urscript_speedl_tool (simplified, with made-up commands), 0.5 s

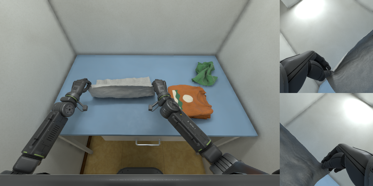R 81 551 449, -15 71 69, -15 -71 69, 0, tips 11 34 106, 18 44 106, 2 42 106, -11 38 102, -23 40 91. L -291 552 448, 14 71 69, -14 71 -69, 0, tips 13 -35 103, 18 -47 105, 4 -47 105, -11 -42 102, -23 -44 92. Base. Head 0 54. Camera 1499, 0 82 58, 100 0 0

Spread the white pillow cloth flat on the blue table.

right: speedl(in_tool([0.008, -0.045, -0.005, 0.00, 0.00, 0.00]), a=5)
right: rq_move(255)
right: set_thumb([0.000, 0.000, 0.000])
right: set_index([0.000, 0.000, 0.000])
right: set_middle([0.000, 0.000, 0.000])
right: set_ring([0.000, 0.000, 0.000])
right: set_little([0.000, 0.000, 0.000])
left: speedl(in_tool([0.006, 0.045, -0.006, 0.00, 0.00, 0.00]), a=5)
left: rq_move(255)
left: set_thumb([0.000, 0.000, 0.000])
left: set_index([0.000, 0.000, 0.000])
left: set_middle([0.000, 0.000, 0.000])
left: set_ring([0.000, 0.000, 0.000])
left: set_little([0.000, 0.000, 0.000])
set_base([0.000, 0.000, 0.000])
set_head([0.00, 0.00])
